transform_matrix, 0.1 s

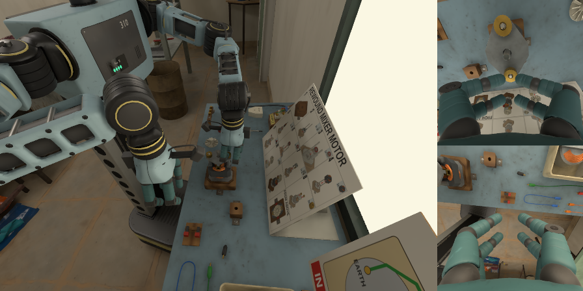R 403 -298 251, 0 0 -100, 37 -93 1, 24, tips 19 -20 131, 19 20 131, -19 21 131, -19 -20 131. L 472 -63 136, 0 0 -100, -9 100 0, 12, tips 19 14 109, 19 -14 109, -19 -14 109, -19 14 109. Base. Camera 611 -478 619, -29 65 -70, 94 34 -7
right matrix: 0.931 0.366 0.004 0.403 0.366 -0.931 -0.004 -0.298 0.002 0.005 -1.000 0.251; gripper: 0.024; thumb: 0.019 -0.020 0.131; index: 0.019 0.020 0.131; middle: -0.019 0.021 0.131; ring: -0.019 -0.020 0.131
left matrix: -0.996 -0.090 -0.003 0.472 -0.090 0.996 0.003 -0.063 0.002 0.003 -1.000 0.136; gripper: 0.012; thumb: 0.019 0.014 0.109; index: 0.019 -0.014 0.109; middle: -0.019 -0.014 0.109; ring: -0.019 0.014 0.109
base: 0.000 0.000 0.000

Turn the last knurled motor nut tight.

right matrix: 0.931 0.366 0.004 0.403 0.366 -0.931 -0.006 -0.299 0.002 0.007 -1.000 0.251; thumb: 0.019 -0.020 0.130; ring: -0.019 -0.021 0.131
left matrix: -0.730 -0.684 -0.005 0.467 -0.684 0.730 0.002 -0.052 0.002 0.005 -1.000 0.136; gripper: 0.013; thumb: 0.019 0.015 0.109
